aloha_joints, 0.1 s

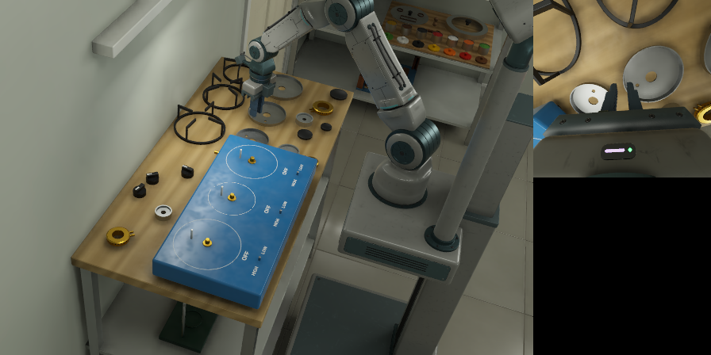R joints 19 38 -5 102 4 41 -6, 535 -204 52, 0 -1 -100, -35 -94 1, 17. Torso joints 538. Base. Camera 143 1412 1246, 15 -74 -66, -95 -29 11
[0.339, 0.655, -0.087, 1.781, 0.071, 0.710, -0.100, 0.16, 0.538, 0.000, 0.000, 0.000]

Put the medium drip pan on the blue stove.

[0.344, 0.675, -0.085, 1.781, 0.073, 0.691, -0.105, 0.16, 0.538, 0.000, 0.000, 0.000]
